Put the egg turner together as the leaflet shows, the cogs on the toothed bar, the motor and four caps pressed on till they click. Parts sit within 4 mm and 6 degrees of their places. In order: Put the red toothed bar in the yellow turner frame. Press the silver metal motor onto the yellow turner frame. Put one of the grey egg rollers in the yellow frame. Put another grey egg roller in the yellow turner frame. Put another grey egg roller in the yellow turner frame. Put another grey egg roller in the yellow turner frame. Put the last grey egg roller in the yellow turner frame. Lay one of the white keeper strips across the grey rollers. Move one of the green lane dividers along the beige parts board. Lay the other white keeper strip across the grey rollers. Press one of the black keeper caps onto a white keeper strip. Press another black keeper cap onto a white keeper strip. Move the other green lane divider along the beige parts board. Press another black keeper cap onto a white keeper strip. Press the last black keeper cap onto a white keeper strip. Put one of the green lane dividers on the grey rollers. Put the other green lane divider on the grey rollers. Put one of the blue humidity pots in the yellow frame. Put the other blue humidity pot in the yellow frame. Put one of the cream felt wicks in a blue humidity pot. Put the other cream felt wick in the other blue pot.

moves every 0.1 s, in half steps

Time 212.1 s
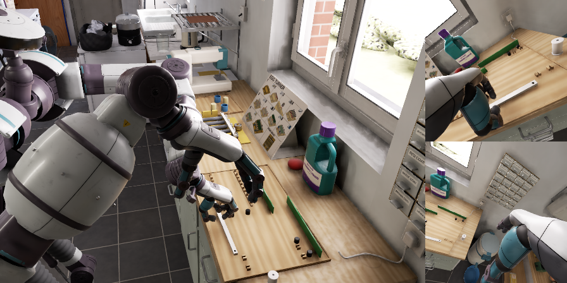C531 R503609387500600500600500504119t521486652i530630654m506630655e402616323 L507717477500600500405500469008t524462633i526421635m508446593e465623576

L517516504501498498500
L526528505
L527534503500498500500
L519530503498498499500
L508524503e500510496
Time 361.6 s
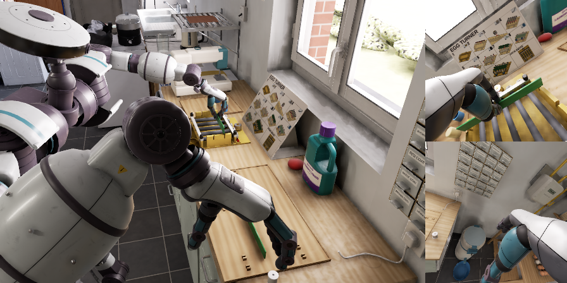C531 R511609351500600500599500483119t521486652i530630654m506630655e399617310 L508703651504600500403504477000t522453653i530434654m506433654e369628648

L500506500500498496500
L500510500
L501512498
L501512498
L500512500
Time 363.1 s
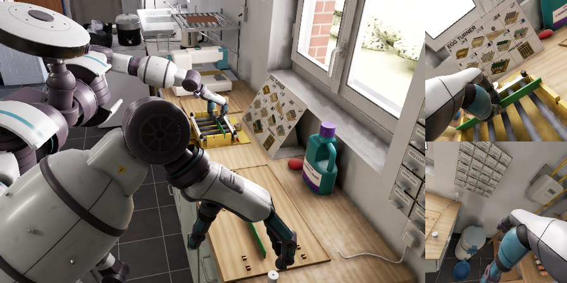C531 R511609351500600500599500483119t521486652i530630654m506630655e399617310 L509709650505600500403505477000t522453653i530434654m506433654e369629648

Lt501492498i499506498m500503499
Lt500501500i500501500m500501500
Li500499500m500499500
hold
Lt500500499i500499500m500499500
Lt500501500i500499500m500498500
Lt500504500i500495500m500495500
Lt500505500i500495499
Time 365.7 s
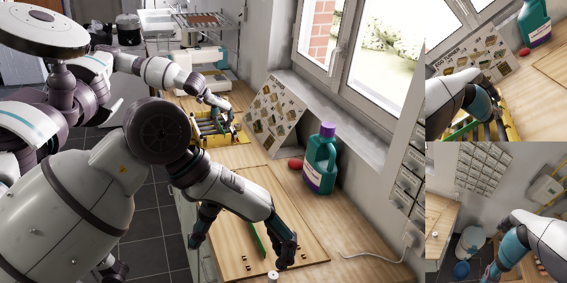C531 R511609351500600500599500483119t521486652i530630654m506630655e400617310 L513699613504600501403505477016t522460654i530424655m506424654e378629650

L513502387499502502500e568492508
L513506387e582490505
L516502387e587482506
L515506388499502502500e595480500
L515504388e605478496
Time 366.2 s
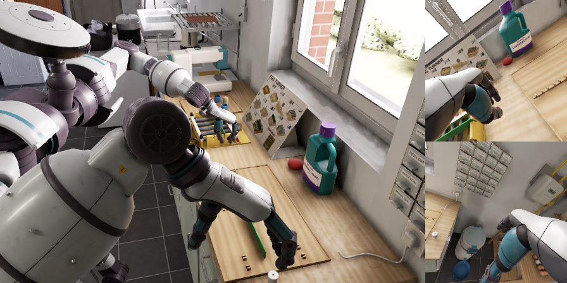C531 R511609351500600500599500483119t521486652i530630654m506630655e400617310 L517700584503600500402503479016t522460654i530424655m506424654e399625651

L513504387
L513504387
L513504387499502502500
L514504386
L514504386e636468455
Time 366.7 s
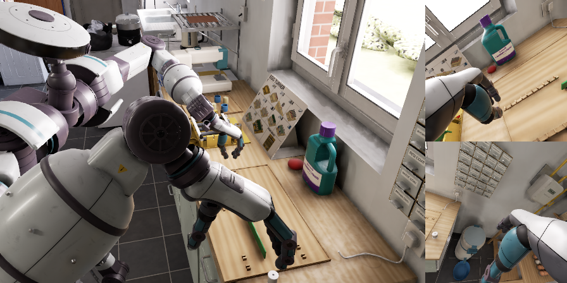C531 R511609351500600500599500483119t521486652i530630654m506630655e400617310 L521702554503600500402503479016t522460654i530424655m506424654e431618646

L516502387e639466442
L515502388499502502500e634468432
L513506387e630478424
L515502388e624482416
L513504387e618486409
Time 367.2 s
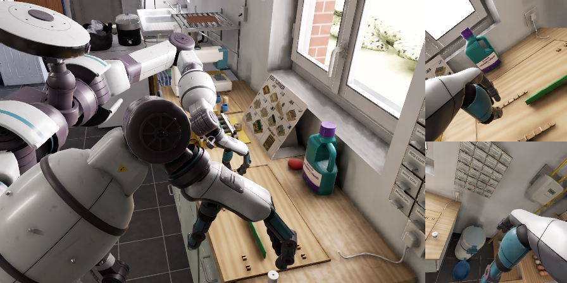C531 R511609351500600500599500483119t521486652i530630654m506630655e399617310 L525702525502600500402502480016t522460654i530424655m506424654e466611628

L513504387501502503500e611492402
L513504387e602494401
L515504388e593498396
L513502387e584498395
L513502387e576500394
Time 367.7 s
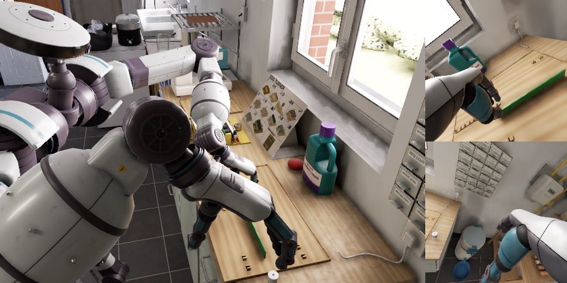C531 R511609351500600500599500483119t521486652i530630654m506630655e400617310 L529703496501600500402501480016t522460654i530424655m506424654e492610602

L513504392500502500500e566504395
L512506401e554506406
L510512418e542508420
L506520449
L502520478497500501500
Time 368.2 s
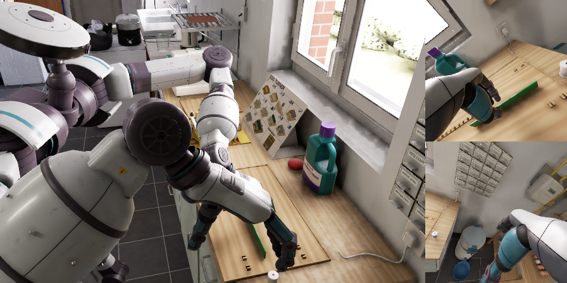C531 R511610351500600500599500483119t521486652i530630654m506630655e400617310 L531707476500600501402500481016t522460654i530424655m506424654e505612579

L500512496
hold
hold
L500500500
hold
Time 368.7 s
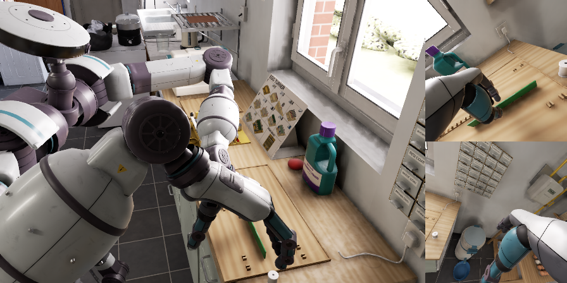C531 R511609351500600500599500483119t521486652i530630654m506630655e399617310 L531708476500600499402500481016t522460654i530424655m506424654e505613579

hold
hold
hold
hold
L504506500
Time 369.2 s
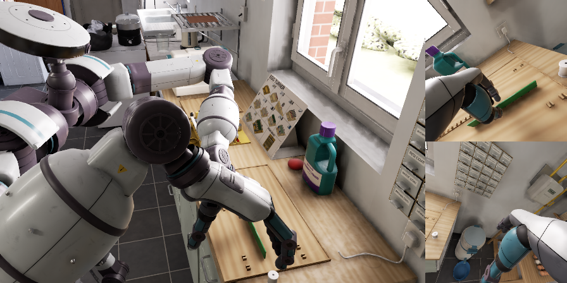C531 R511609351500600500599500483119t521486652i530630654m506630655e399617310 L531708476500600499402500481016t522460654i530424655m506424654e505613579

L511512502
L519524503
L526530505
L521536504e502514494
L512534503501500498500
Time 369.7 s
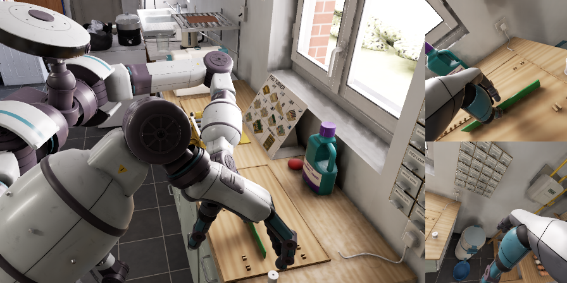C531 R511609351500600500599500483119t521486652i530630654m506630655e399617310 L536715477500600500402500481016t522460654i530424655m506424654e505616579

L504526500
L500520500
L500510500
hold
hold
Lt500497500i500502500m500501500
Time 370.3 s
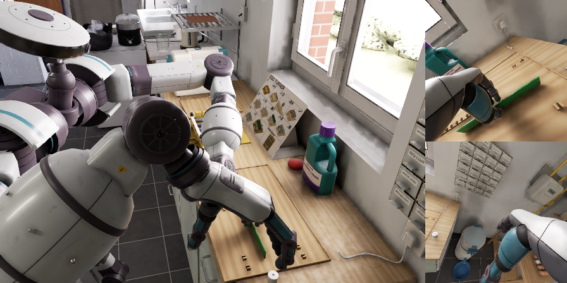C531 R511609351500600500599500483119t521486652i530630654m506630655e399617310 L536718477501600500402501481016t522460654i530424655m506424654e506619578

Lt500494500i500505500m500505500
Lt500494500i500505500
Lt500494500i500506500m500505500
Lt500495500i500506500m500505500
Lt500495500i500506500m500505500
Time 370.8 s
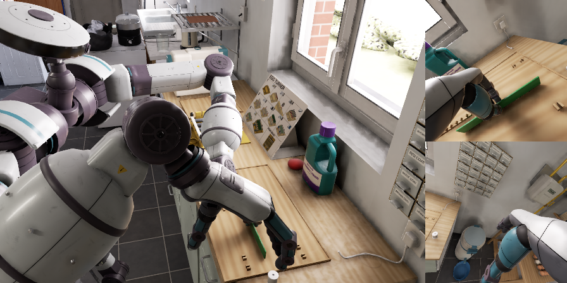C531 R511609351500600500599500483119t521486652i530630654m506630655e399617310 L536718477501600500402501481002t522453654i530430655m506430654e506619578

Lt500500499i500501499m500505500
Lt500495498i499504498m500500499
Lt501488496i499508497m500501499
L500496500t502481494i499512496m500503498
L500488500t502480493i500513495m500505497
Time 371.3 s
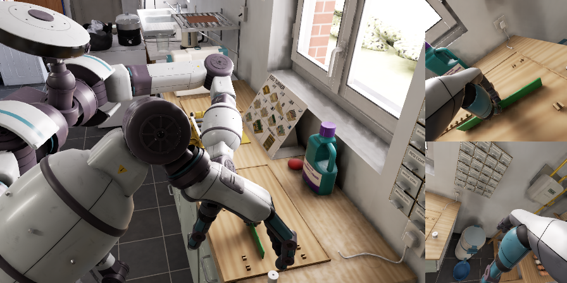C531 R511609351500600500599500483119t521486652i530630654m506630655e399617310 L536718477501600500402501481000t521452653i530432655m506431654e506619578

L500478500m500506497
L498472499
L498474499e499480502
L500482500
hold
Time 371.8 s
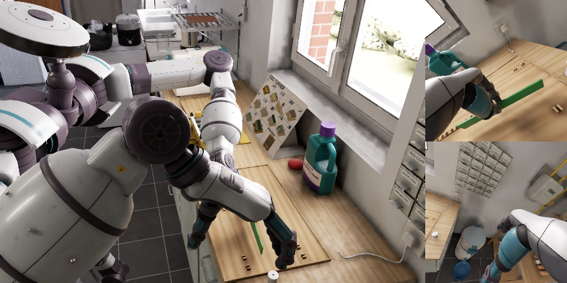C531 R511609351501600500599500483119t521486652i530630654m506630655e399617310 L536712477501600500402501481000t521451653i531433655m505431654e505615579

hold
hold
hold
L499488502
L498474506
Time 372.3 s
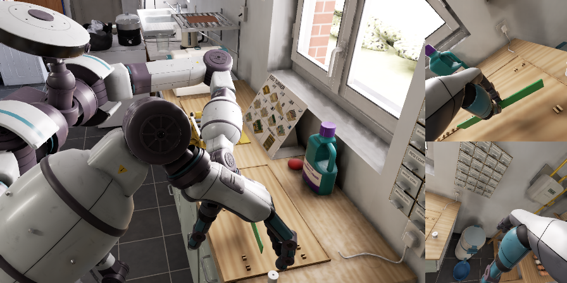C531 R511609351500600500599500483119t521486652i530630654m506630655e399617310 L536711477501600500402501481000t521451653i531433655m505431654e505615579

L494462527
L488460552e473472556
L481466581e457474582
L477478602e442484601
L474486614e430492609
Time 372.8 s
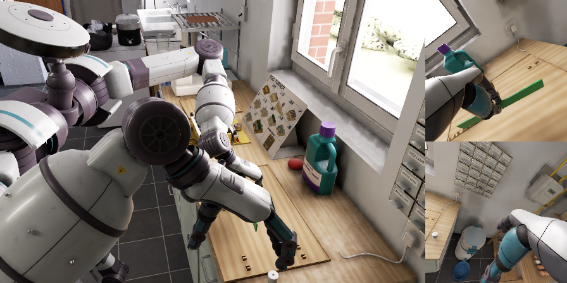C531 R511609351501600501599500483119t521486652i530630654m506630655e399617310 L532703495501600500402501481000t521451653i531433655m505431654e496609595

L472490613e422498607
L474486610e412496607
L473488611e402500604
L473488611e393502603
L473488611
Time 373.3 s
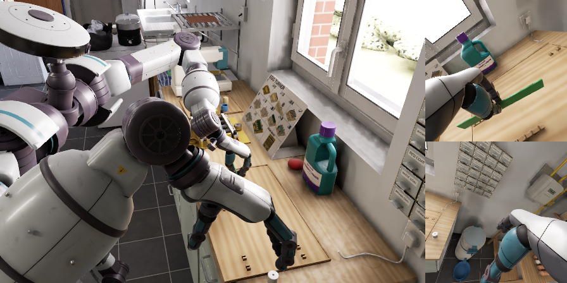C531 R511610351500600501599500483119t521486652i530630654m506630655e399617310 L525700524501600500402501482000t521451653i531433655m505431654e472609623

L476486611
L475488612
L475488612
L473486611
L473486611502498501500
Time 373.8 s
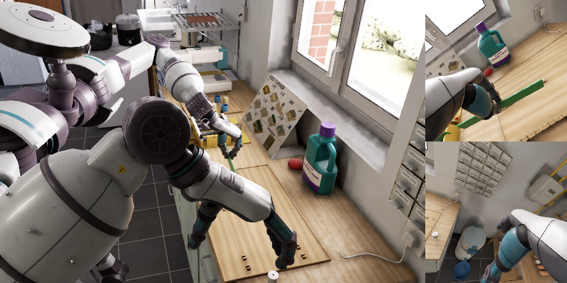C531 R511609351501600501599500483119t521486652i530630654m506630655e399617310 L518696553500600500402500481000t521451653i531433655m505431654e437616644

L473488611
L473488611
L473488611e357542519
L475486612e363546506
L475488612e372542499
